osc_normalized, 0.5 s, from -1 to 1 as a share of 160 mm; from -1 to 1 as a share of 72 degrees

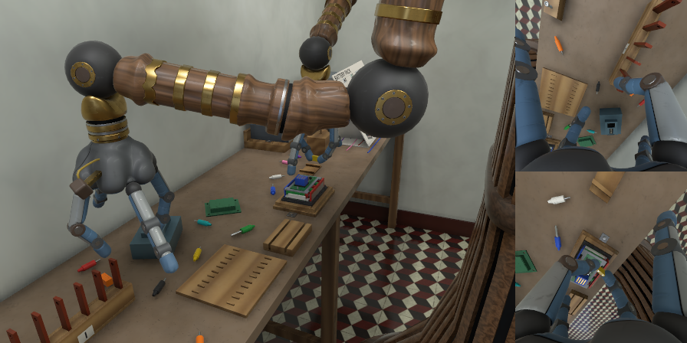R 403 -164 115, 0 -1 -100, -98 21 0, 13, tips 0 -17 178, 127 0 172, 0 16 177, -116 0 177. L 523 419 159, 1 0 -100, 36 93 0, 71, tips 0 45 179, 146 0 158, 0 -45 179, -144 0 160. Base. Camera 35 820 513, 46 -80 -39, -88 -47 -5

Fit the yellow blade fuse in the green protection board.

[0.055, 0.138, -0.129, 0.005, 0.000, 0.132, 1.00, 0.000, 0.000, 0.000, 0.000, 0.000, 0.000, 0.000, 0.000, 0.000, 0.000, 0.000, 0.000, 0.003, 0.004, -0.003, 0.000, 0.000, 0.000, 0.28, 0.000, 0.000, 0.000, 0.000, 0.000, 0.000, 0.000, 0.000, 0.000, 0.000, 0.000, 0.000, 0.000, 0.000, 0.000]
